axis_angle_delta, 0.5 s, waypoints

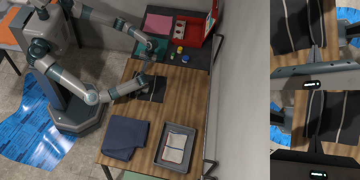R 681 -125 857, -20 20 -96, 98 0 -21, 2. L 684 97 857, -21 -21 -96, -98 0 21, 2. Base. Camera 923 -1089 2436, -14 53 -84, 97 22 -2

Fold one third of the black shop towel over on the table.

right position: -3.4 -0.2 3.0; rotation: 0.04 -1.00 -0.01 2.9; gripper: 0.0
left position: -3.9 -0.1 3.0; rotation: -0.04 -0.99 -0.13 2.8; gripper: 0.0
base: 0.0 0.0 0.0
